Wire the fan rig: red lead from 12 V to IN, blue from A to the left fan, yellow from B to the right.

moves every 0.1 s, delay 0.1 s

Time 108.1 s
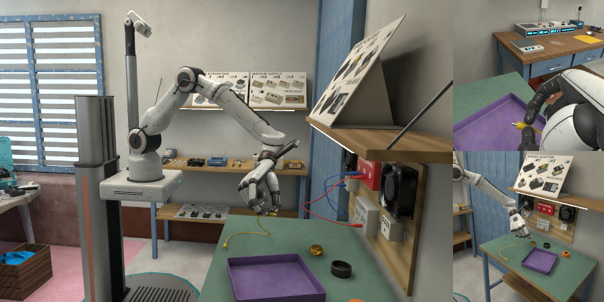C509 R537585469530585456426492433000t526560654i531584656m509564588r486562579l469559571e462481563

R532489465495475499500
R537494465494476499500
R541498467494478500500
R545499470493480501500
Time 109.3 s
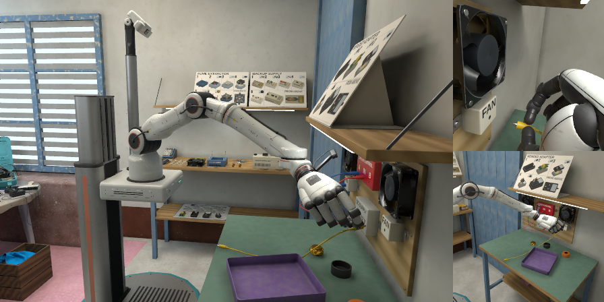C509 R586583440549579464485467407000t526559654i531585656m509564588r486562579l469559571e475507547

R502499500t504519487i498482490
Rt503515491i497486493m500500499r499500499l500501500
Rt504511493i498490495m500501498r499501498l500501499
Rt505510494i501492497m500500499r500501499
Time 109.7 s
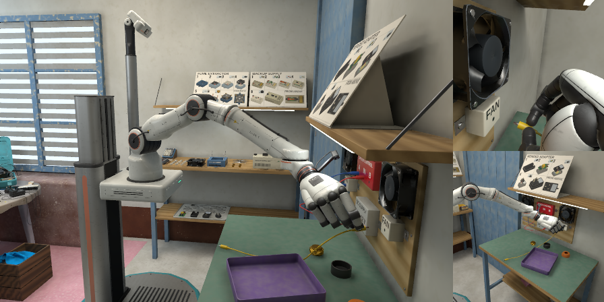C509 R586583439549579463485466407000t524559655i525584656m509565588r485562578l468560571e475508546

Rl501500500
Ri501493497m500499501r500499501l501499501
hold
R502499500
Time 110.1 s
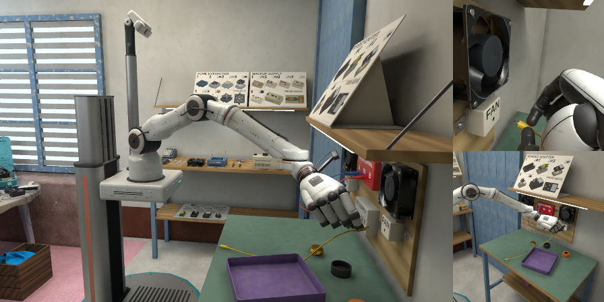C509 R587583439550579463484466407000t526559655i525585656m509564588r486561579l468560571e475508546

R505500499500499500500
R507500499500498500500
R507499499500497500500
R508499499500497500500
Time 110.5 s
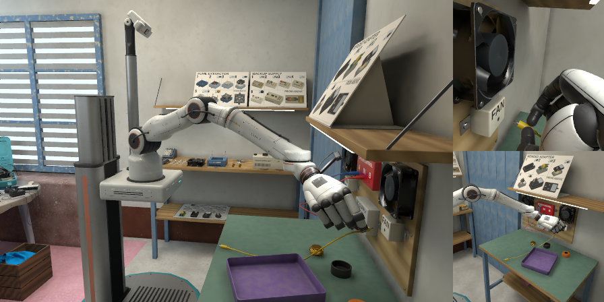C509 R590584439550579465487466407000t526559655i525585656m509564588r486561579l468559572e476511545

R509500499499497501500
R509499499499497501500
R507499500500498500500
R506498500t501511493m500500501
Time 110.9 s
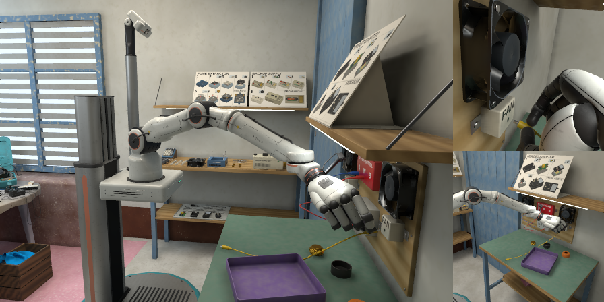C509 R594584438550580466491466406000t527559655i525585656m509564588r486561579l468559572e478515544

R505498500
R504499500
R503498500
R502498501
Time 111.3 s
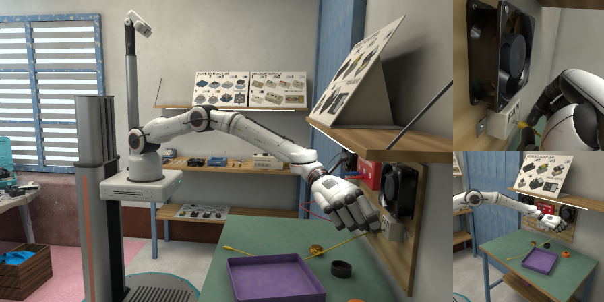C509 R596584437551579467491466406000t526559654i525585656m509564589r486561579l468559572e479518544

R502498501
R501497502t502513493i502489496l501500501
R500495503t502515491i502487494
R500493503t503517490i503485493
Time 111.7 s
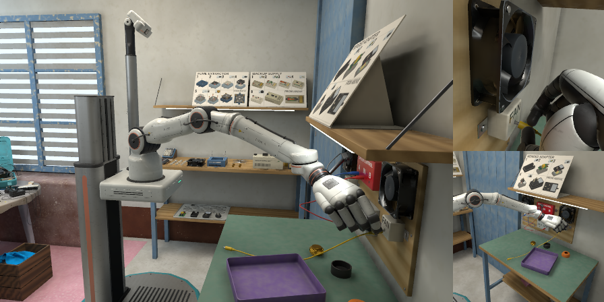C509 R596584438551579466491466406000t526559654i525585656m509564589r486561579l469559572e479518544

R500493503t503519488i503483491
R500493504t504521486i504481490
R500493504t504522485i504480489
R501496503
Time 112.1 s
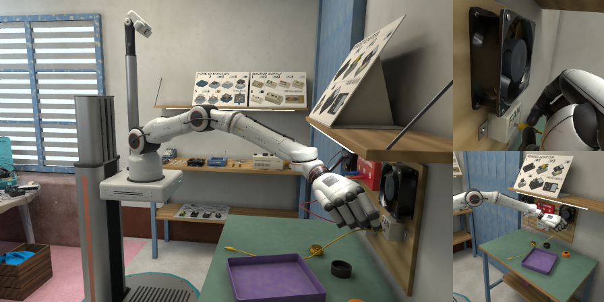C509 R596582438550579466491466406000t525559654i526585657m509564589r486561579l469559572e479517545

R501500501t504522486
hold
hold
hold
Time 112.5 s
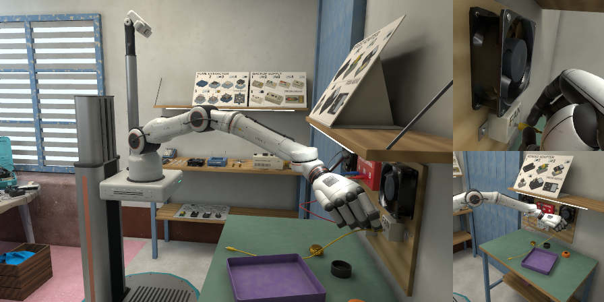C509 R596583438551579466491466406000t525560654i525585657m509564589r486561579l469559572e479518544

hold
R502499503500501499500
R503499503499502499500
R504499503499503499500
R505499503500503499500
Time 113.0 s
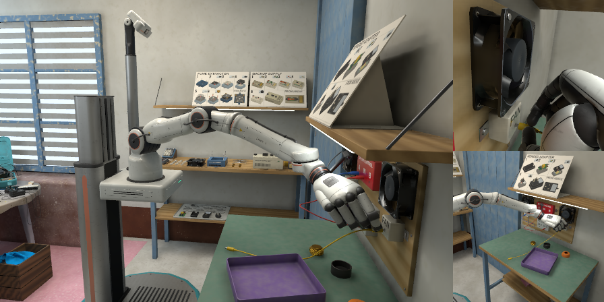C509 R597583438551579464487466407000t524560654i525585657m509564589r486561579l469559572e480520545

R506498503500502499500
R506498503499502499500
R507498502
R507497502
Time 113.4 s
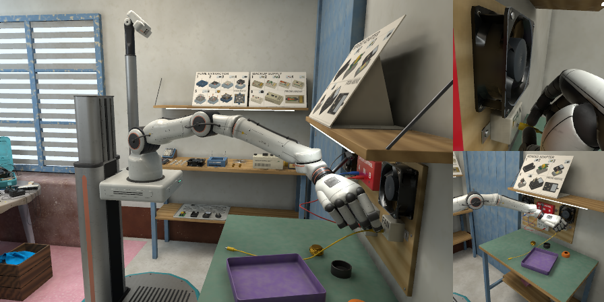C509 R598583438550578462484466408000t523560654i525585657m509564589r486561579l469559572e481524545

hold
Rt505520488i505478488
hold
hold
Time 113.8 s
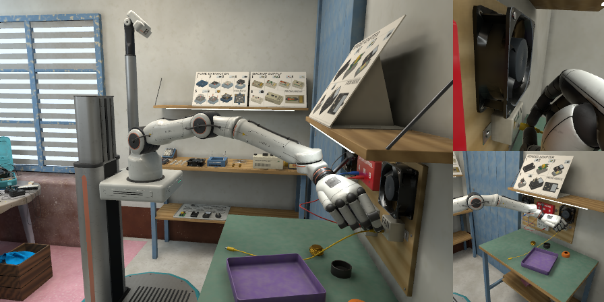C509 R598583438550578462483466408000t522560654i525585657m509564589r486561579l469559572e481524545

R505497503500499500500
R504497503
R503496504
hold
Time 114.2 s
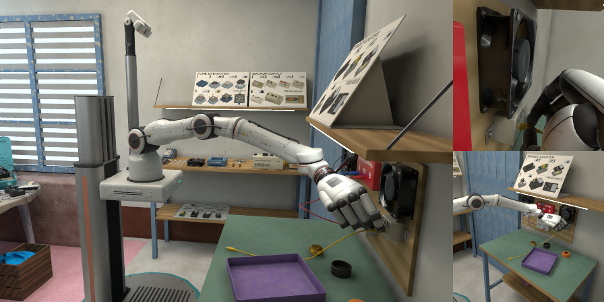C509 R599583438550578462484466407000t523560654i525585657m509564589r486561579l469559572e482525545

hold
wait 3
R501497504
R500497504
R499497503
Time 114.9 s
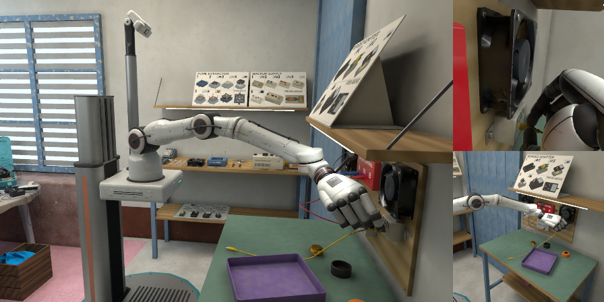C509 R599583438550578463484466407000t523560654i525585657m509564589r486561579l469559572e482524545

hold
hold
R500497503t502511494i502489494
R501497503t499500500i500499500l500500501
R500497503t500499500i500501500l500500501
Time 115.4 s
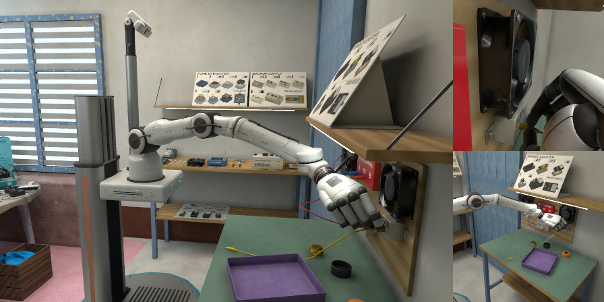C509 R599583438550578463484466407000t523560654i525585657m509564589r486561579l468559572e482524545

Rt500498500i500502500l501500500
R498498503t501497500i500502500l501500500
R497497502t501496500i500502500
R494494503t501487500i499508499m500499506r500498505l501497503
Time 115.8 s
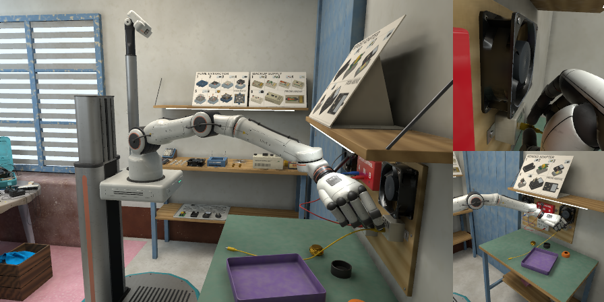C509 R599582439550578463484466407000t523557654i525588657m509564589r485561579l468559572e481522546

R489492504t500487500i499507499m500499508l500498504
R484489506t500490500i499503499m500499508r500497510l501498508
R479488507i500497500m499500509r500499506l501500505
R473487509t501499500i501495500m499499508r500500505l501500503
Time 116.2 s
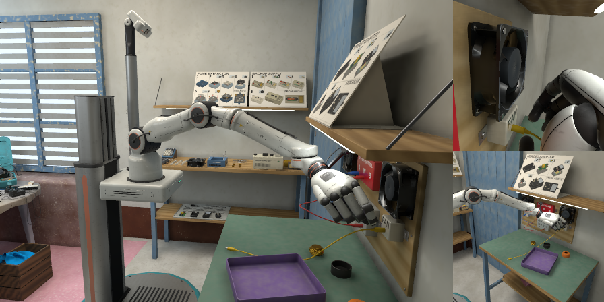C509 R593578441551577462484465408013t524544654i524593656m509562599r486558589l469557580e477510548

R469486509r500500503l501500502
R470488508i500498500m500500503r500500503l500500502
R472490507r500500503l500500502
R478492506r500499502l500500502
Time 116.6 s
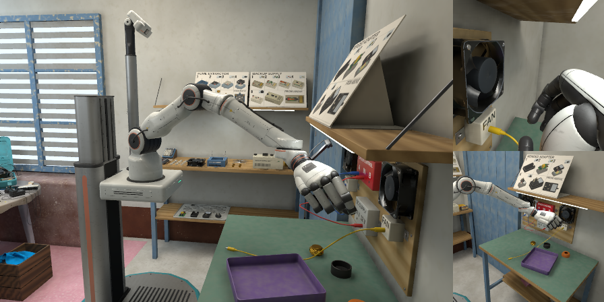C509 R580573444551577462484465408011t524544654i525590657m509562605r486558592l469557582e470495551

R484493505r500499502
R491497503l501499501
R496499501l501499501
Rl501499501
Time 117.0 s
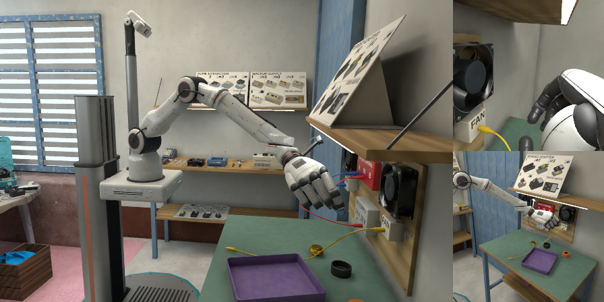C509 R576572446551578463484466407011t524544654i525590657m509562605r486557594l469556584e467491552

hold
hold
B500495500
B500486500
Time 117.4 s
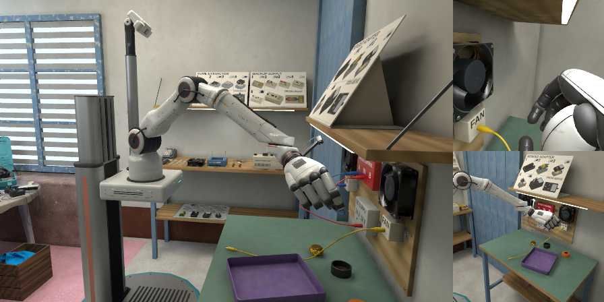C509 R576572445550578463484465407011t524544654i525590657m509562605r486557594l470555584e467491551

B500475500
B500466500
B500457500
B500450500
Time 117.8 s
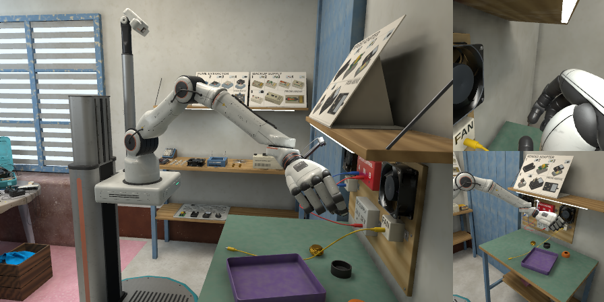C509 R574572431550578462484465408011t524544654i525590657m509562605r486557594l470555584e465491537

B500444500
B500439499
B500436499
B501434500
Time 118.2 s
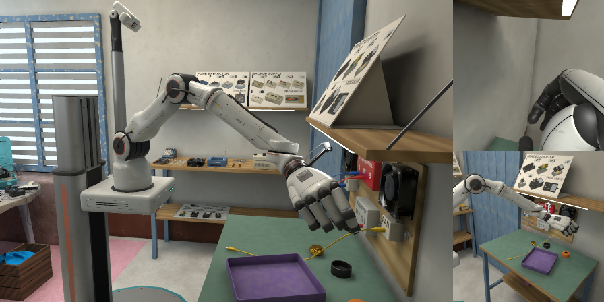C509 R570572404550578462484466407011t524544654i525590657m509562605r486557594l470555584e461491510

B501433500
B500434500
B500437500
B500440500
